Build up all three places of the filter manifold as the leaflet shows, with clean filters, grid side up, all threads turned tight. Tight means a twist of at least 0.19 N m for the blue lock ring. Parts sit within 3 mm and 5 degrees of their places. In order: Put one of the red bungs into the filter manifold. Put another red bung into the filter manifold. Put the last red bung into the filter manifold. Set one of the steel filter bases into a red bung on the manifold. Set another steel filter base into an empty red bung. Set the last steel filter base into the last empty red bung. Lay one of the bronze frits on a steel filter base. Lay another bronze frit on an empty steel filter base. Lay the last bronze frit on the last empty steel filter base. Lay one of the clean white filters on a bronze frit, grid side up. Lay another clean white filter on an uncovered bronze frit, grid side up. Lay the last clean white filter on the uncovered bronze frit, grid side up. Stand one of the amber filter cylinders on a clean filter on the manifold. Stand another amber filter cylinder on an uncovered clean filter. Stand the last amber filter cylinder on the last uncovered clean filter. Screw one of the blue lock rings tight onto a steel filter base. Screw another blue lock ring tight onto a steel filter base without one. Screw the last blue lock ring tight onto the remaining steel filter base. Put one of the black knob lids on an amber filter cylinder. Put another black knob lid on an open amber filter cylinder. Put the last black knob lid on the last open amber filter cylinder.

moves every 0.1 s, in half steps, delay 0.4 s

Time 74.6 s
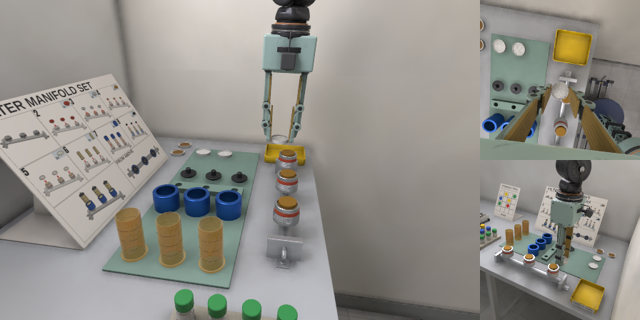C525 R530562425499600502599501487047e575379374

hold
hold
hold
R500504500
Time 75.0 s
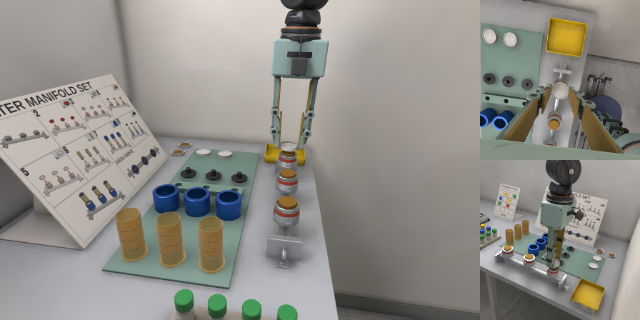C525 R532565421500600500599500487047e575380374

R500510500
R500516500
R499516499
R499512499
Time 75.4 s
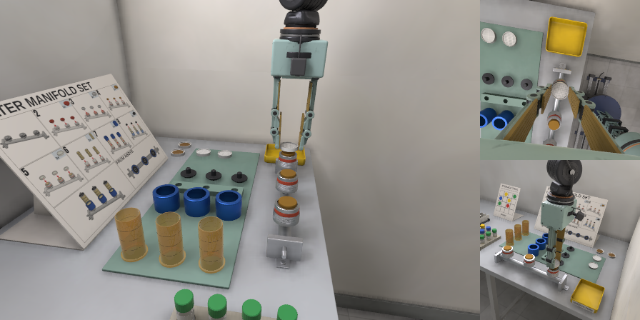C525 R532565421500600500599500487047e574380375

R500506500
hold
hold
hold
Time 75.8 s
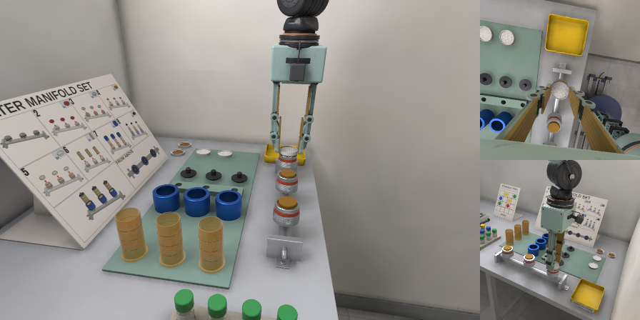C525 R532568421500600500599500487047e573382376

R500500500500500500512
hold
hold
hold
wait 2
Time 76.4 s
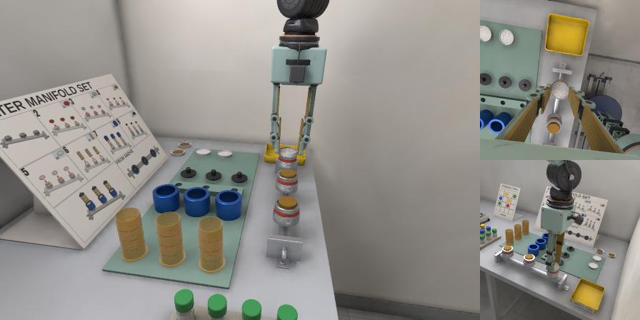C525 R532569421500600500599500487047e573382377

R500496500
R500490500
R493480507
R477470520
R456472538
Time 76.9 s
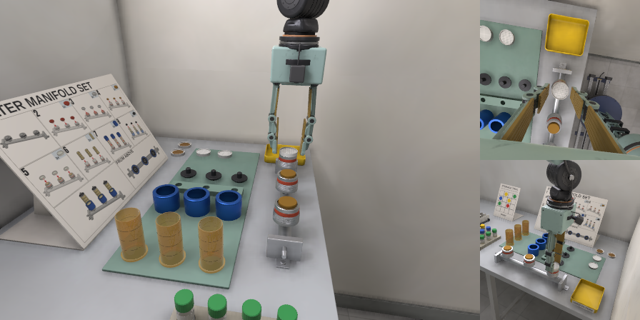C525 R532568421500600500599500487059e573382376

R436486558
R423504570
R419514574
R420522573
